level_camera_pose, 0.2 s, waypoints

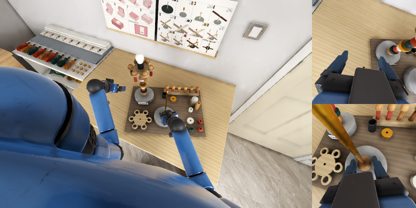R 58 765 405, -21 71 68, 96 0 29, 51. L -251 663 542, 15 77 62, 97 0 -24, 94. Base. Camera 830, 0 85 53, 100 0 0
R515691351479571568596500529051 L437666386515577562597500476094 B500500500

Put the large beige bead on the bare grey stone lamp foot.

R515691351479571568596500529054
